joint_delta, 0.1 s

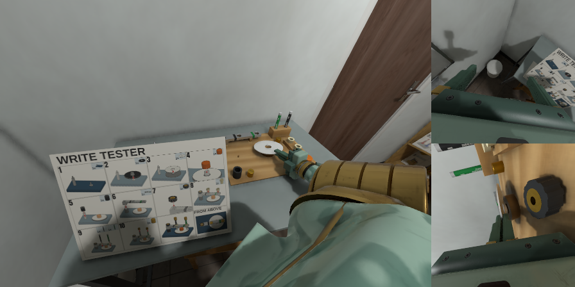R joints -27 3 61 119 -112 46 29, 271 -573 56, 92 -32 -24, -22 8 -97, 2. L joints 67 119 -18 131 -87 86 1, 320 391 409, 68 -9 -73, -8 -100 5, 110. Torso joints 359. Base. Head -43 41. Camera 120 -57 504, 56 -52 -65, -68 -73 0

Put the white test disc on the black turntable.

R499502502508492503513498 B500500500
